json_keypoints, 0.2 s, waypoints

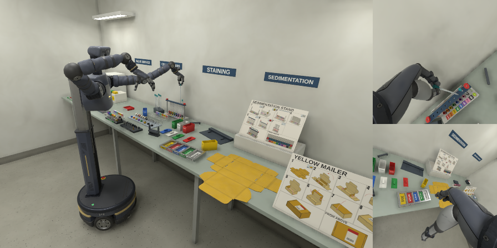R 425 -332 496, 0 0 -100, 100 0 0, 96, tips 15 -12 123, 21 106 124, 4 106 125, -13 107 122, -28 104 102. L 753 415 394, -2 0 -100, -88 -48 2, 4, tips 13 -38 125, 23 -55 126, 6 -59 126, -10 -41 61, -21 -40 55. Base. Camera 512 -1730 777, 14 92 -36, 99 -14 2
{"right": {"points": [424.9, -331.5, 616.1, 367.0, -332.0, 496.1, 483.0, -331.5, 496.2], "thumb": [14.9, -12.1, 123.1], "index": [21.1, 105.7, 124.2], "middle": [4.0, 106.3, 125.3], "ring": [-12.5, 106.7, 121.6], "little": [-28.1, 104.4, 102.2]}, "left": {"points": [755.6, 415.1, 513.6, 742.6, 409.3, 393.8, 764.1, 421.1, 393.5], "thumb": [13.3, -37.8, 125.2], "index": [23.1, -55.2, 125.6], "middle": [6.0, -59.4, 125.9], "ring": [-9.9, -41.1, 60.7], "little": [-21.4, -40.2, 54.8]}, "base": [0.0, 0.0, 0.000]}

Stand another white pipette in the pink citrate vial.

{"right": {"points": [424.8, -331.1, 616.2, 366.9, -331.7, 496.2, 482.9, -331.1, 496.3], "thumb": [14.9, -12.0, 123.1]}, "left": {"points": [754.8, 415.2, 498.5, 743.8, 410.5, 378.6, 761.3, 420.2, 378.3], "thumb": [13.5, -42.2, 123.7], "index": [22.7, -53.5, 124.9], "middle": [5.8, -57.3, 125.7], "ring": [-10.0, -40.9, 61.3], "little": [-20.8, -39.7, 54.9]}, "base": [0.0, 0.0, 0.001]}
